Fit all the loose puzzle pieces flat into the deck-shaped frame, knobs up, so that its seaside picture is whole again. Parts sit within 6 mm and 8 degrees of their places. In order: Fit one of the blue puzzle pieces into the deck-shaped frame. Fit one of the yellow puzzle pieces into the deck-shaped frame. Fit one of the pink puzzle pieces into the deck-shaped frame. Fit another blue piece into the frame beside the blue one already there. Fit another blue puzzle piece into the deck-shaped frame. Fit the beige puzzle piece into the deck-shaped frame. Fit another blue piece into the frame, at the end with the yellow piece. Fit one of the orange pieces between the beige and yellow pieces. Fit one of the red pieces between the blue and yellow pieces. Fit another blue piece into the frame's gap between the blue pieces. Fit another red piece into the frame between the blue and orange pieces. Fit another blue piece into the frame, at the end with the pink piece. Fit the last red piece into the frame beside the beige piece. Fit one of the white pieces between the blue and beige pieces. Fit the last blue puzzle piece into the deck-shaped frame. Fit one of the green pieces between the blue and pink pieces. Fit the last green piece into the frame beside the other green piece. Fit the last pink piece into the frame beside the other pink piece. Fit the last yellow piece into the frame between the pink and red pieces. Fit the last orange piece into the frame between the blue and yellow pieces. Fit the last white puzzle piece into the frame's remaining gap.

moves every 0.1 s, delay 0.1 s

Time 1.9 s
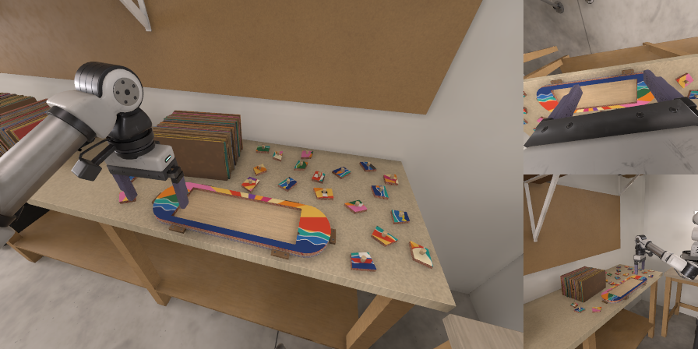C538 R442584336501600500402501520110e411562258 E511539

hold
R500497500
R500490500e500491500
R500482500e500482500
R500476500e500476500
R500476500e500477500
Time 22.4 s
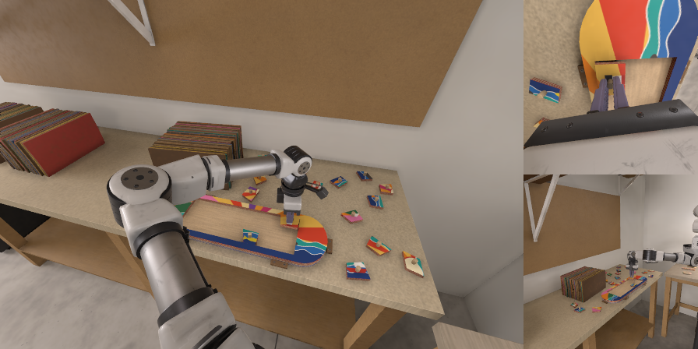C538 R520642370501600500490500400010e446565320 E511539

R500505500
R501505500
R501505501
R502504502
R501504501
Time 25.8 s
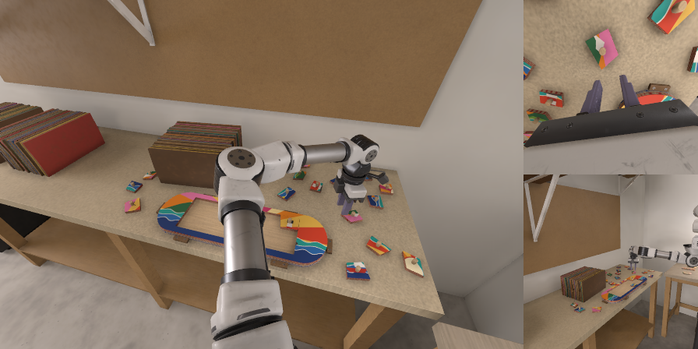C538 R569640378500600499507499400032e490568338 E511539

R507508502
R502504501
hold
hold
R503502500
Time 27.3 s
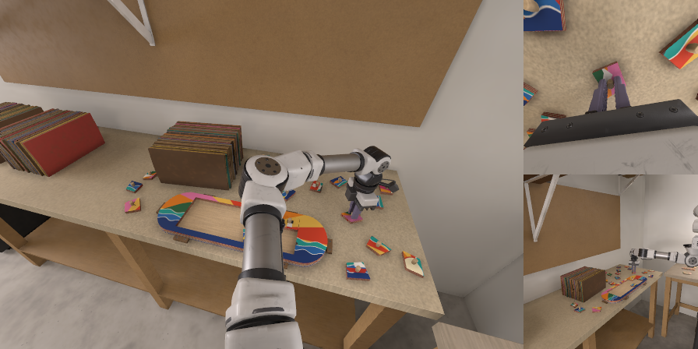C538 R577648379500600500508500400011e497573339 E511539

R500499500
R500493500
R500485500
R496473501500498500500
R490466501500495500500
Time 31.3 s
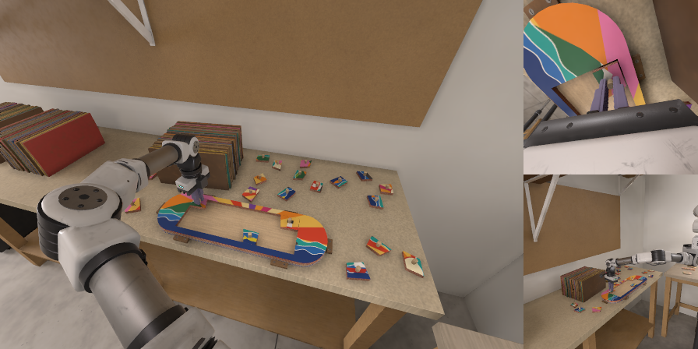C538 R441644393500600500545500589010e431563305 E511539

R500504501
R500504500
R500504500
R500503500
R500503500
R500500500
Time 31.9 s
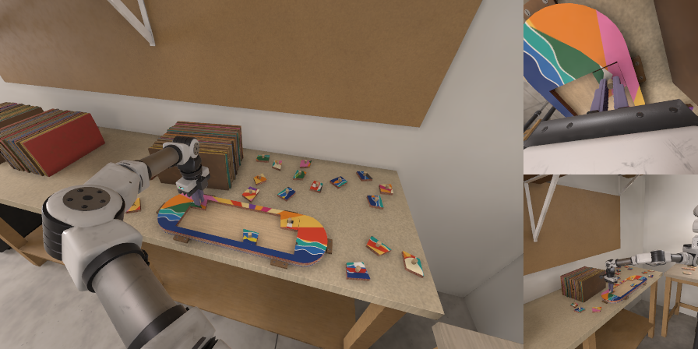C538 R441646393500600500545500589010e431564306 E511539

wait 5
R500500500500500500514
hold
hold
hold
hold
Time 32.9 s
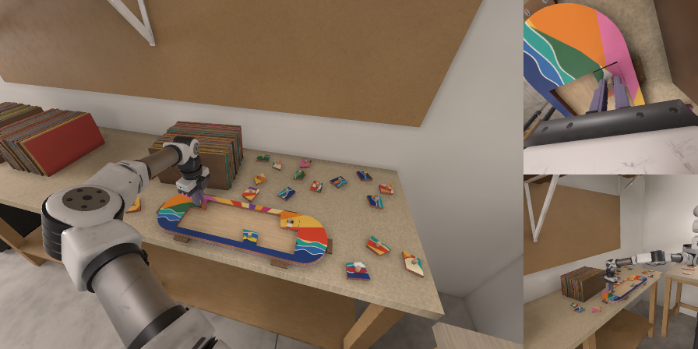C538 R441645393500600500545500589020e431564305 E511539

hold
R500498500500500500508
R501493500
R507486499
R519480497
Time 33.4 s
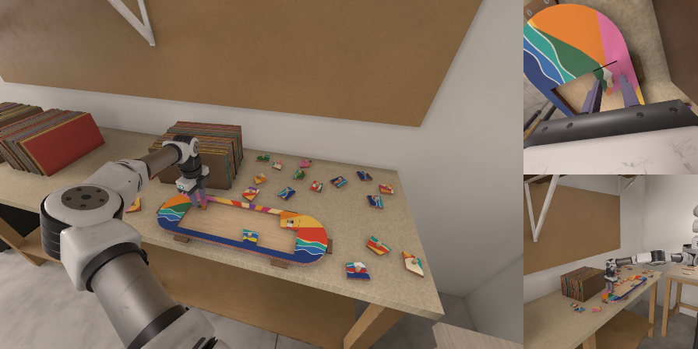C538 R441644393500600500545500589032e431563305 E511539

R533478496
R549480495
R561485495
R568490497500499500500
R570494501
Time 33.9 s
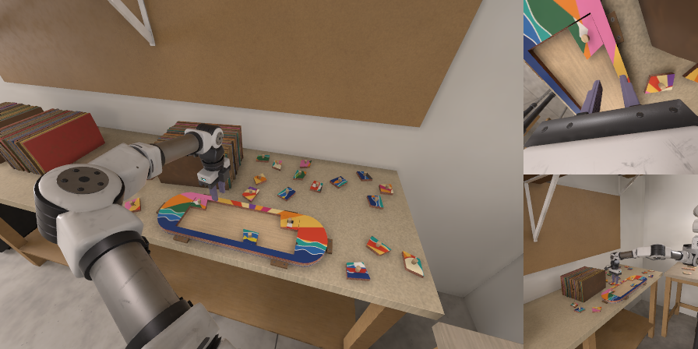C538 R467634391500600501544500590032e436553307 E511539

R570498506
R570501510
R569504515
R567507520
R565509524
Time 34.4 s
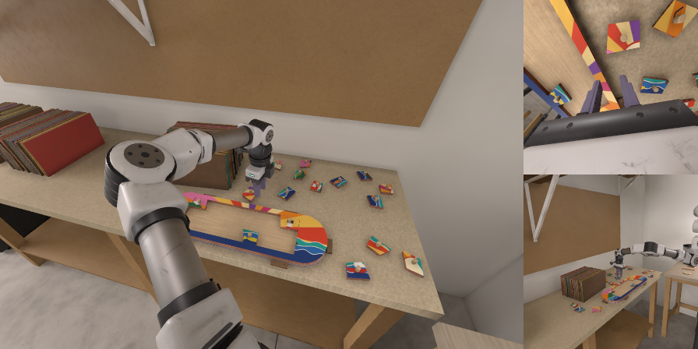C538 R503635396500600500544500590032e454554322 E511539

R560510525500499499500
R550513523
R537515518
R522514511
R510510505
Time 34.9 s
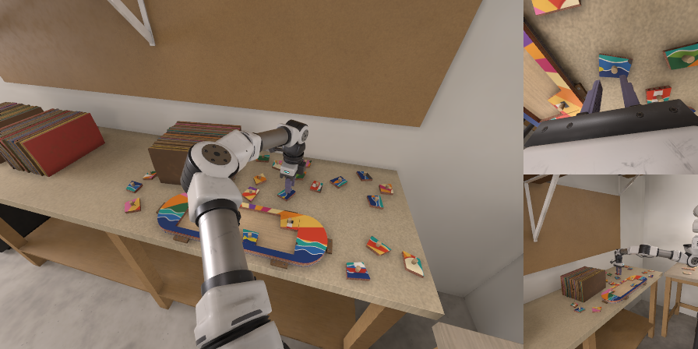C538 R525641406500600499543500590032e472562333 E511539

R503505502
hold
hold
R497502502
R494505503
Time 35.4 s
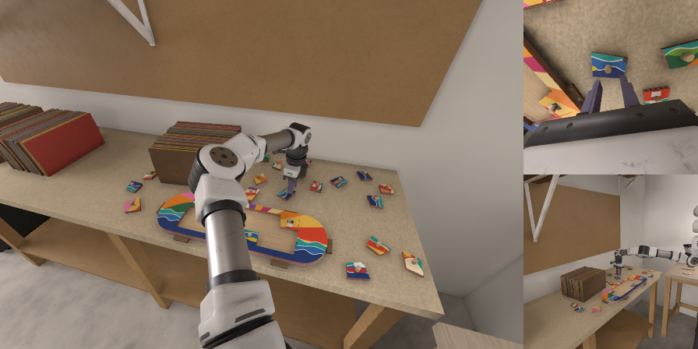C538 R527643407500600500543500590032e475564334 E511539

R491509505
R489512505
R491512504
R495509502500500500468
R498505501
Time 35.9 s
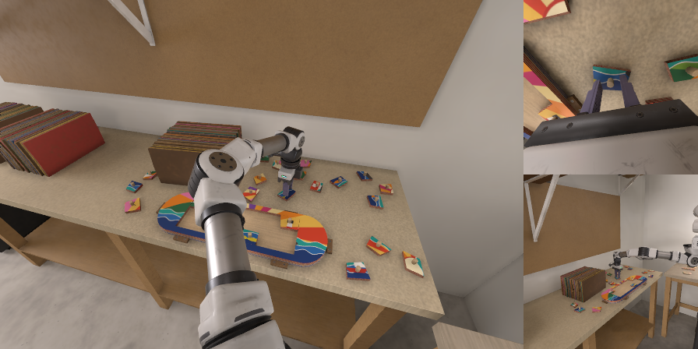C538 R522648409500600500543500590032e474567334 E511539

hold
hold
hold
hold
R501498500
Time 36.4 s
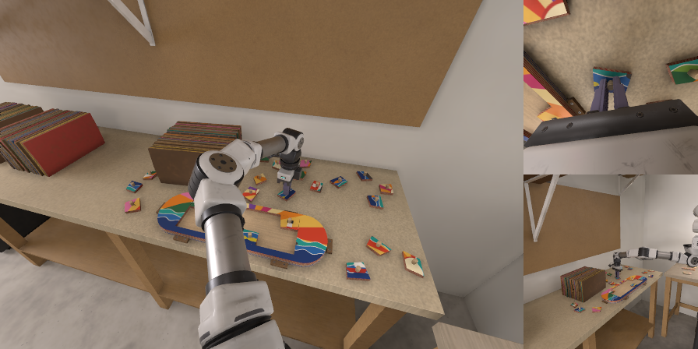C538 R522648409500600500543500590010e474568334 E511539

R501493500
R500486499
R498477496500503500500
R496471489500506500500
R491473476500513500500
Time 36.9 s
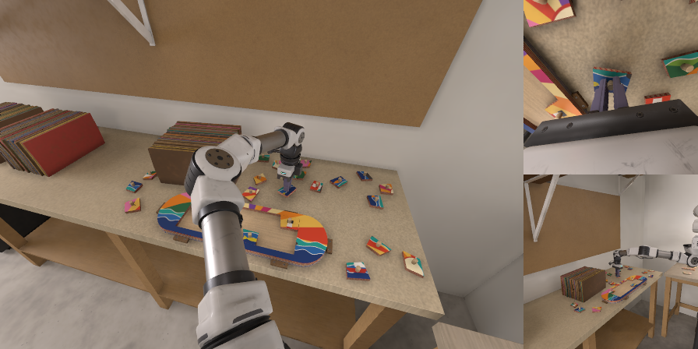C538 R522640407500600500547500588010e472562333 E511539

R486479463500521500500
R481489450499528500500
R479496441499533500500
R477500436499536501500
R477501435499536501500e452497464
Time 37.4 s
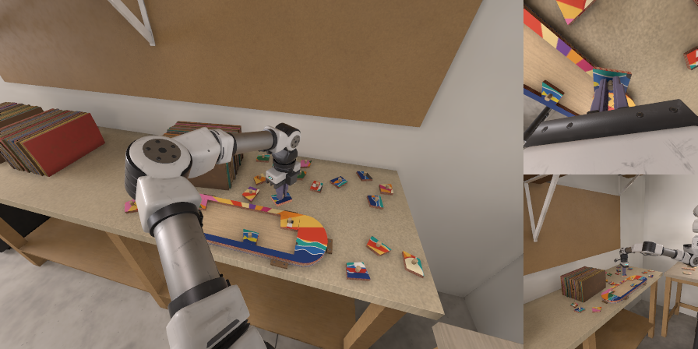C538 R512634382500600501583500556010e450551319 E511539

R478502436499535500500e452508463
R479504441499533500500e457509463
R482509451499528500500e470505470
R487514463499521500500e480504478
R493516479499512500500
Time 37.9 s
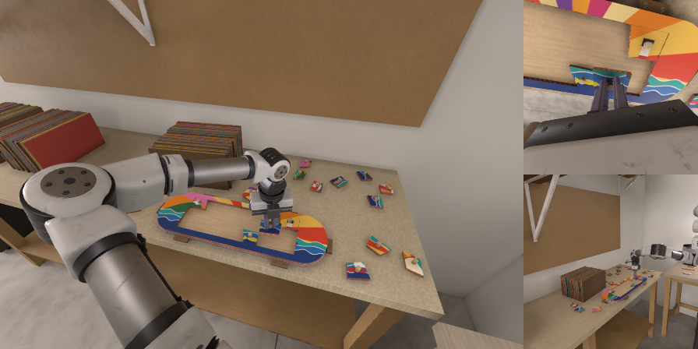C538 R503637355500600500600500507010e432554303 E511539

R496514491499506500500
R499509497
hold
hold
hold
R500500501
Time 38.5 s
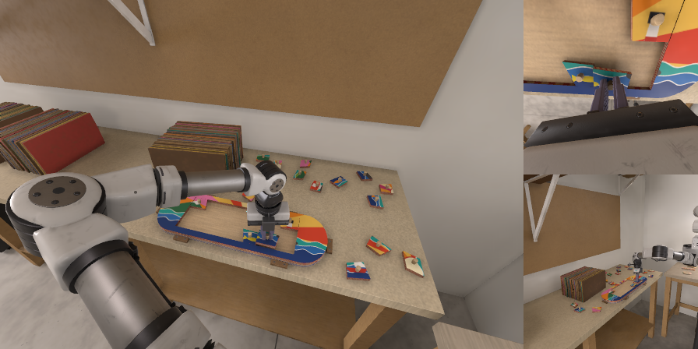C538 R502641352500600500600500502010e431555302 E511539

R501501502
R501503502
R501504501
R500505500
R500505500
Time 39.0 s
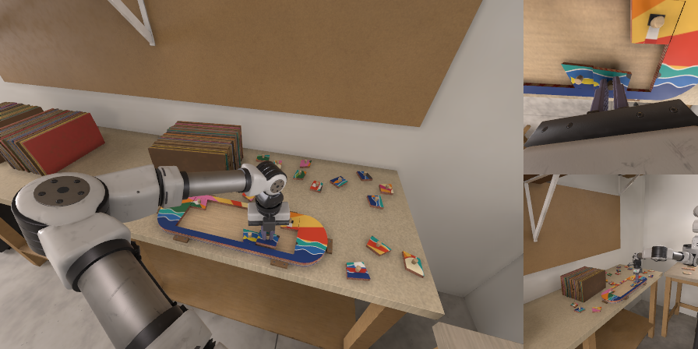C538 R502642353500600500600500502010e431556302 E511539

R499505500
R498504499
R497504498
R498504499
R500505500
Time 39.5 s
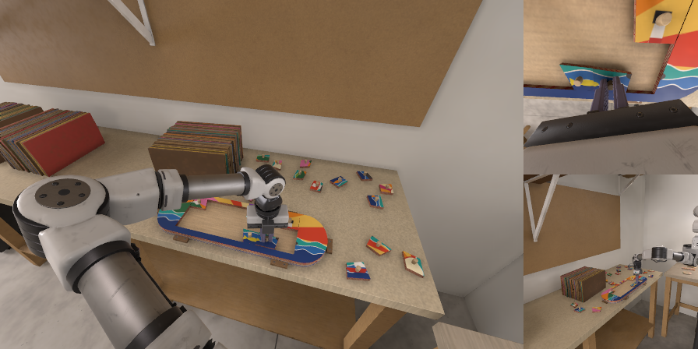C538 R501645353500600500600500502010e431557302 E511539

R500504500
R500500500
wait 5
R500500500500500500514
hold
hold
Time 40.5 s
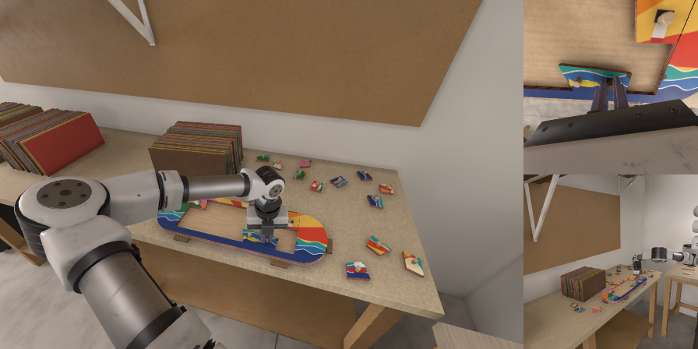C538 R501645353500600500600500502020e431557303 E511539

hold
R500500500501500500508
R500496500
R501489500
R507483497
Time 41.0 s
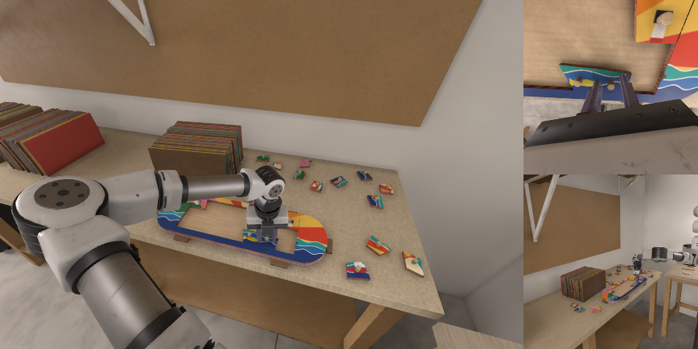C538 R501643353500600500600500502032e431556302 E511539

R516478493499499500500
R530480487
R544485482500499500500
R556493476500499500500
R562497474500498500500e531510535
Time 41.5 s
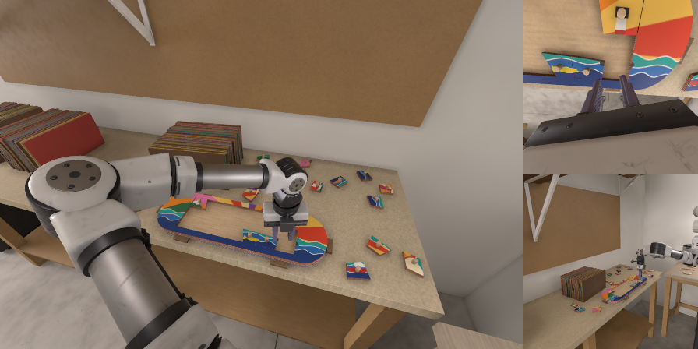C538 R519635345500600500600500504032e439550309 E511539

R565499472500498500500e537516539
R566500472e545510538
R565501473501498500500e553501535
R563503473
R554507477500498499500
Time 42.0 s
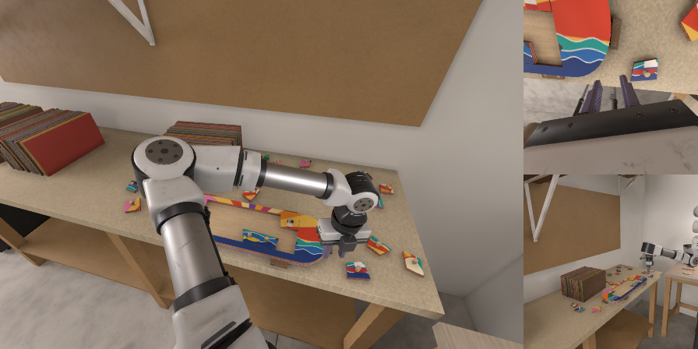C538 R552635331499600501600500507032e463554327 E511539

R542513482
R527515489
R514515494
R505511498
hold
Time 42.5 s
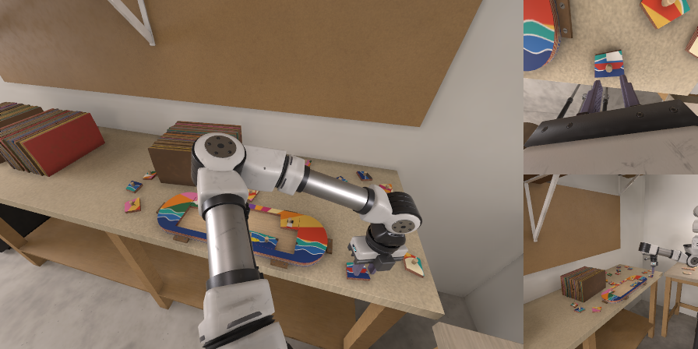C538 R564642325500600500600500508032e477558333 E511539

hold
hold
R500502503
R500504506
R499509510
R499512511
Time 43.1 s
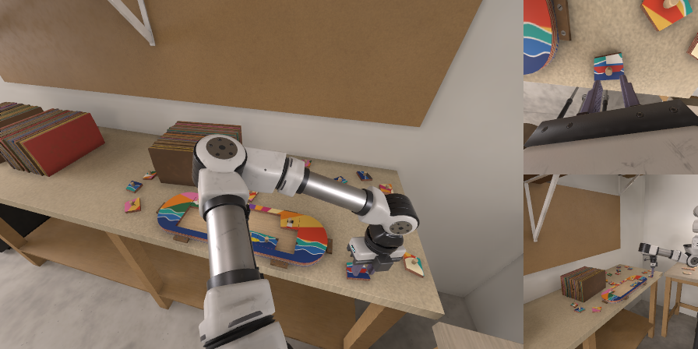C538 R564643327500600500600500508032e477559334 E511539

R499512509
R500508506500500500468
R500504503
hold
hold
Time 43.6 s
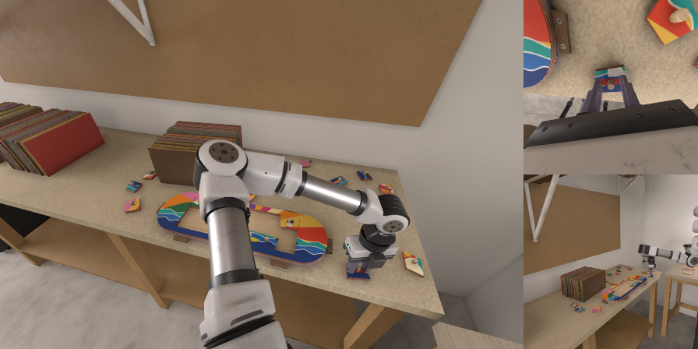C538 R564647330500600500600500508032e477561334 E511539

hold
hold
hold
hold
R500499500
R500493500
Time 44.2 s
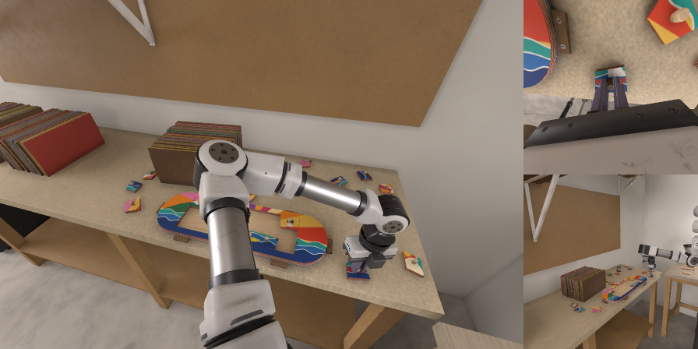C538 R564648330500600500600500508010e477561334 E511539

R500485500
R496474501
R491467503
R477468507500501500500
R463475512500502500500
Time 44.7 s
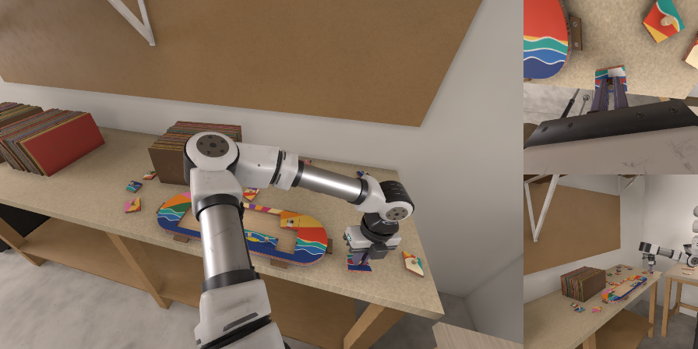C538 R560635331500600501600499507010e471554330 E511539

R447486517500503500500
R437494520500503501500
R432499522499504501500
R430500523499504501500e445507462
R430501523500504500500
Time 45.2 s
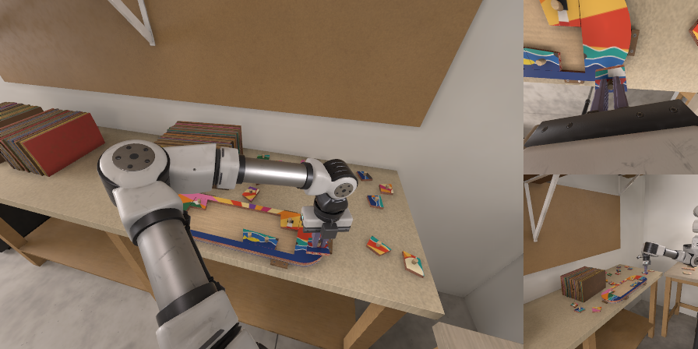C538 R529631342500600500600500501010e443554314 E511539

R430500522500503500500
R431500522500504501500
R431500522500504501500
R430500523500504501500
R430500523500504500500
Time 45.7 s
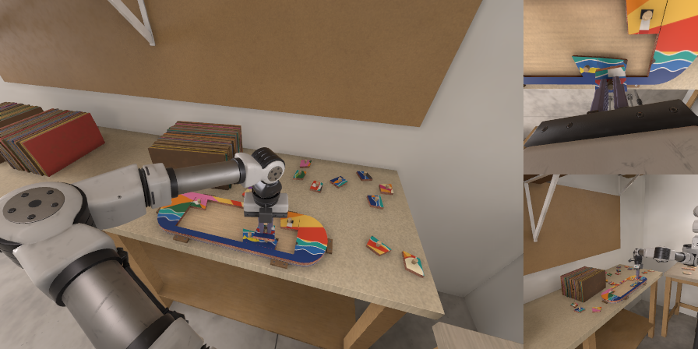C538 R493631354500600500600500495010e425557294 E511539

R433503522500504500500
R439507520501503500500
R452513515501502501500
R466518511500502501500
R482520506
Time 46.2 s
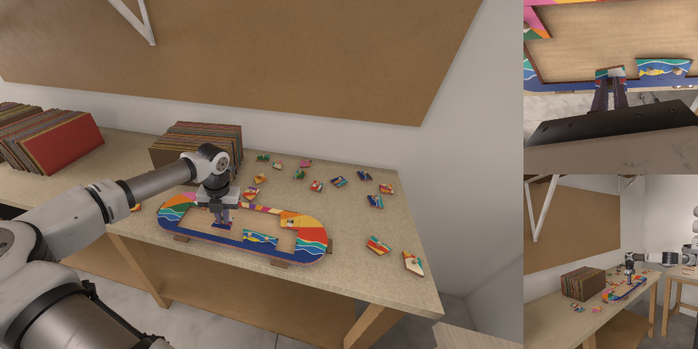C538 R465636363500600500599500489010e419562285 E511539

R493517503
R499510501
hold
hold
hold
R501500500501500500500
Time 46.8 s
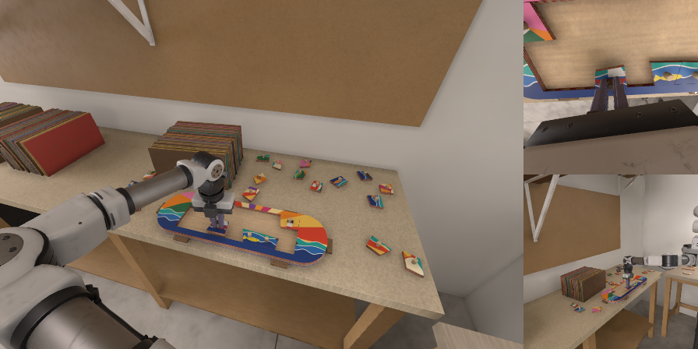C538 R463641364500600500599500489010e419564286 E511539

R501502501
R501503501
R501504501
R500504500
R500505500
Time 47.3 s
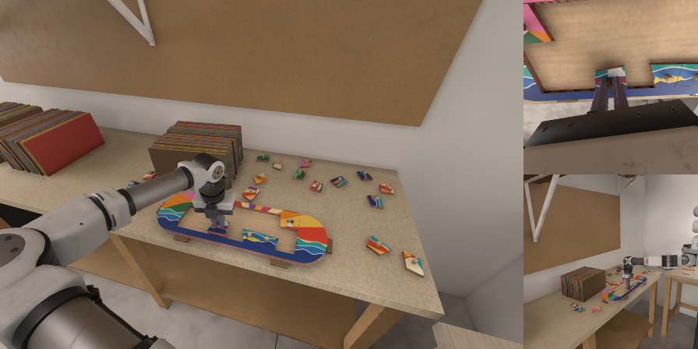C538 R464642364500600501599500489010e419565286 E511539

R500505499
R500505498
R499504498
R499504499
R500504500
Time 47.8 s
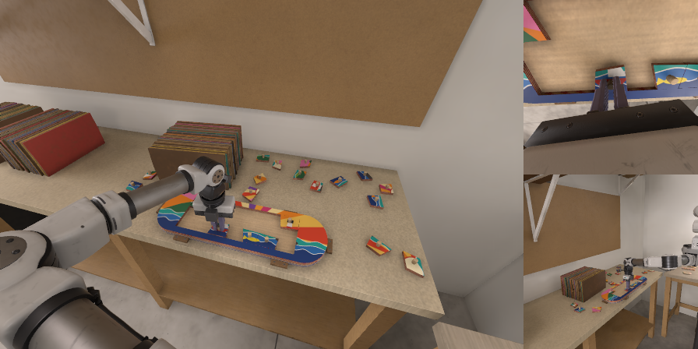C538 R463644363500600501599500489010e418566286 E511539

R500504500
R500500500
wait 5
R500500500500500500514
hold
hold
hold
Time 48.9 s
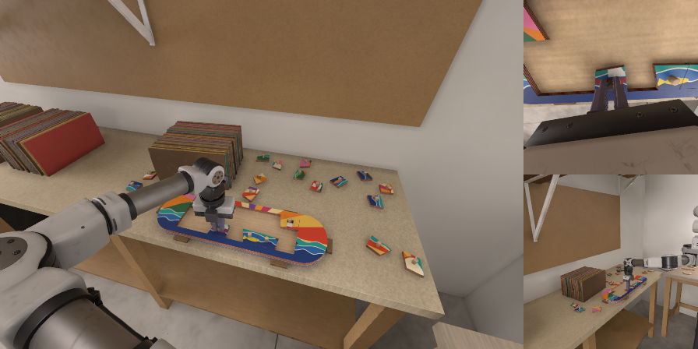C538 R463645363500600501599500489010e418566286 E511539

hold
hold
R500500500500500500508
R501495500
R502490502
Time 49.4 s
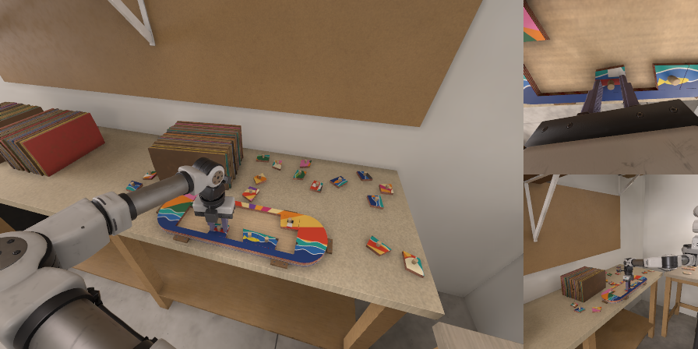C538 R463645363500600501599500489032e418566286 E511539

R507484508501502500500
R514482516502503500500
R525484527504505499500
R533489538505507499500
R539493545506509499500
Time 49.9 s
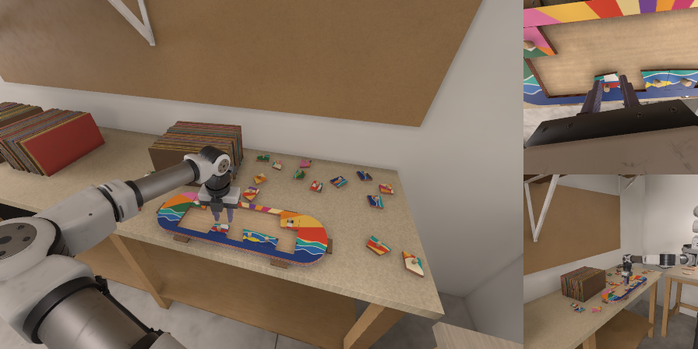C538 R469638370501600504599500485032e421564291 E511539

R542495548506509499500
R543496548506509498500
R543496548506509498500
R543496549507509498500
R543496549507509498500
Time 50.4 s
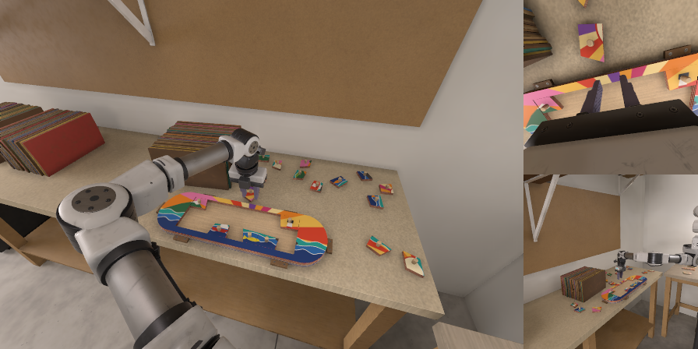C538 R492635396505599514595500468032e439567315 E511539

R543496549507509497500
R543496548507509497500
R540497545506509497500
R536497541505508498500
R528497532504506498500
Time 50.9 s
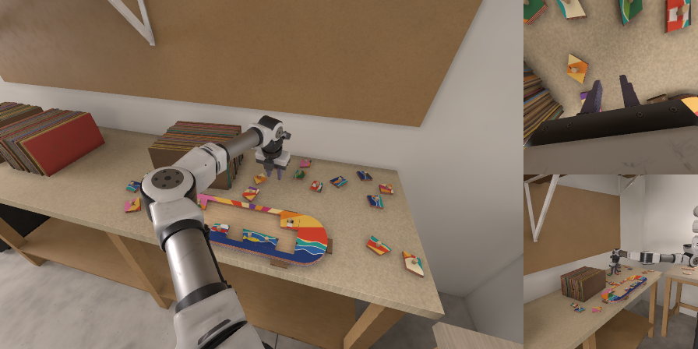C538 R512633417512597522589499455032e456571327 E511539

R519498522504504499500
R509499512
hold
hold
hold
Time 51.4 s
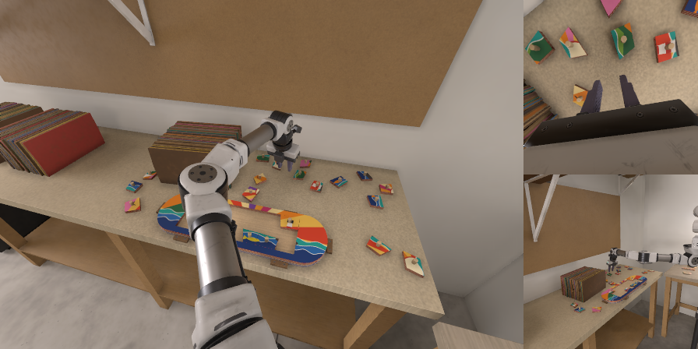C538 R521633427515596525586500449032e468573333 E511539

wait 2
B504502494
B512508481
B522514465
B532519450
B540523439
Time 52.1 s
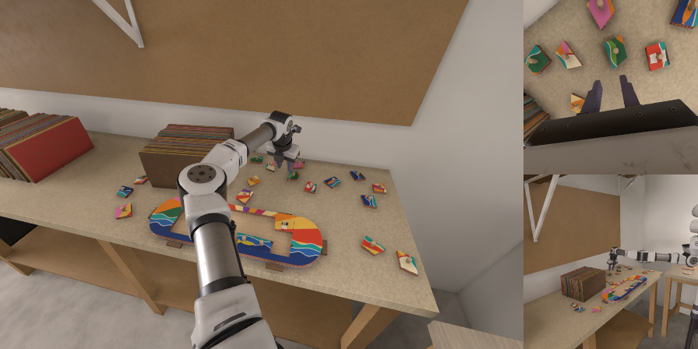C538 R521632427515595526586500449032e470573336 E511539

B545526431
B547527428
B546526429
B542524435
B536521444
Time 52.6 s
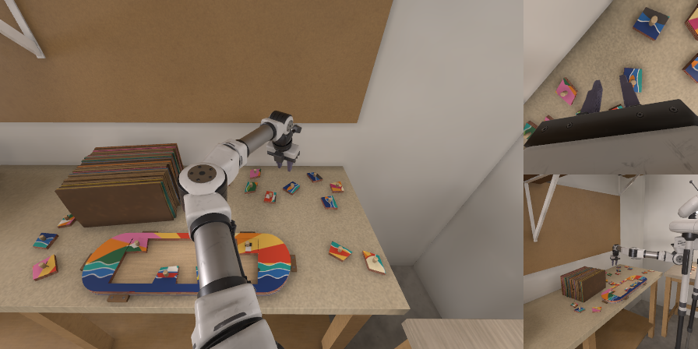C538 R521633427515596525586500449032e470573335 E511539

B527516457
B518511472
B507505487
hold
hold
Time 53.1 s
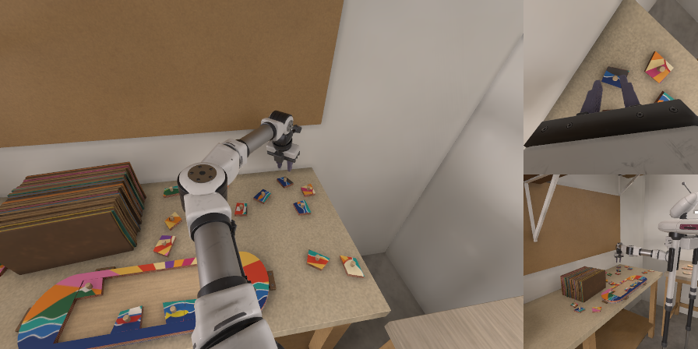C538 R521633427515596525586500449032e468573332 E511539

hold
hold
hold
hold
E502501
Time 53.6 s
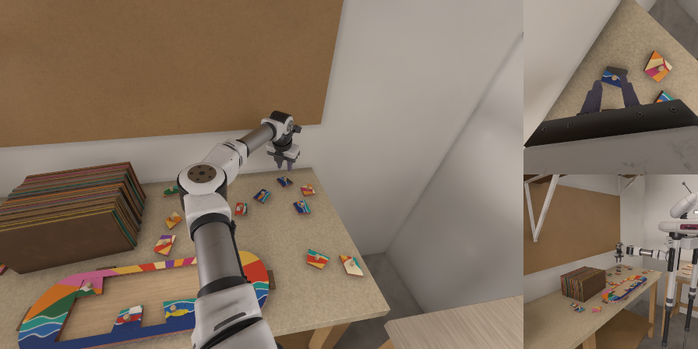C538 R521633427515596525586500449032e468573333 E511539

E517510
E540523
E557533
E555532
hold
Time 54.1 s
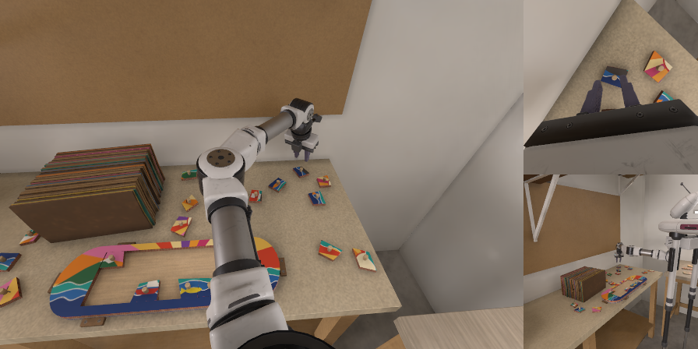C543 R550631422518596523577500437032e483572337 E520544

hold
hold
hold
hold
hold
hold
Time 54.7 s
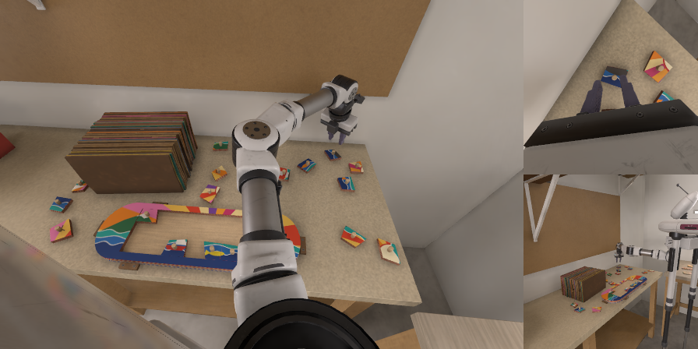C546 R568630417520596521571500430032e493571338 E525547

R505502493498500502500
R511504484496500504500
R521507471492501508500
R528511461489501511500
R530515458488501512500
R525518463490500510500
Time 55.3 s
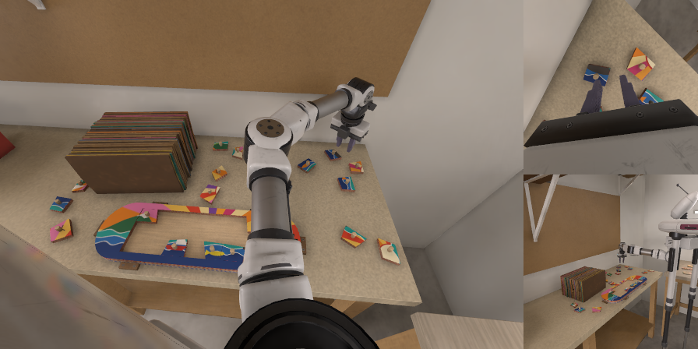C546 R577634404509599509570501429032e505570339 E525547

R517517476493500507500
R509514487496500504500
R503507495
hold
R500500500
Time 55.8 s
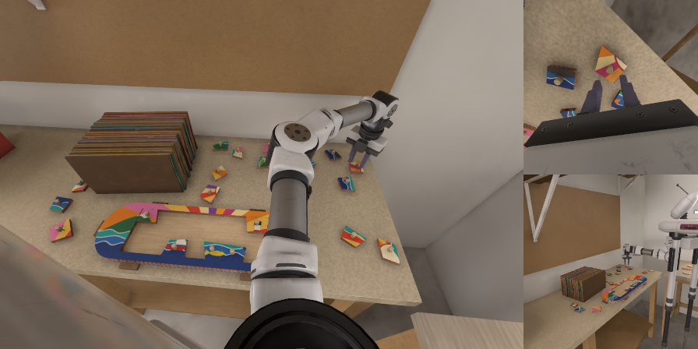C546 R583640395500600501570501429032e511572339 E525547

hold
hold
R502502502
R504505504
R507509506
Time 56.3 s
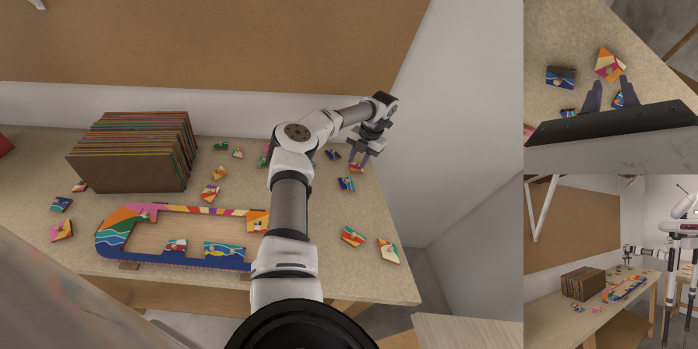C546 R583640395500600501570501429032e513573339 E525547

R508512508
R507512506
R504509504500500500468
R502505502
hold
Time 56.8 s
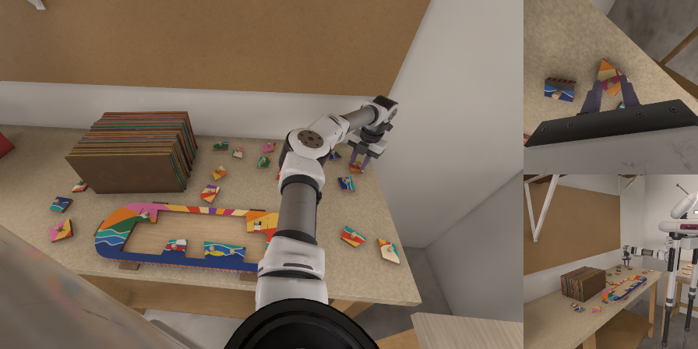C546 R586646398500600500570500429032e519577338 E525547

hold
hold
hold
hold
hold
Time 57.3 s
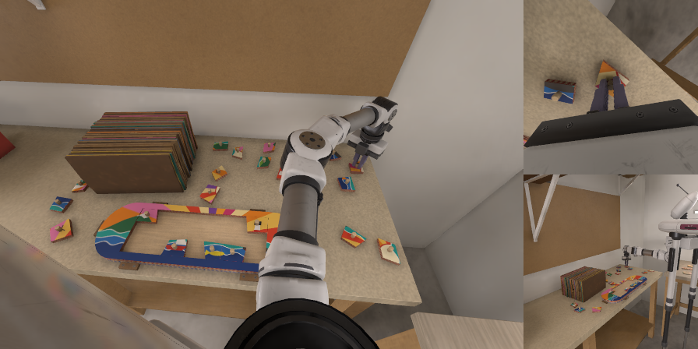C546 R586646398500600500570500429010e519577338 E525547

R500499500
R500493500
R499485500
R497474498500501500500
R492467496500503500500
R480467490500508500500
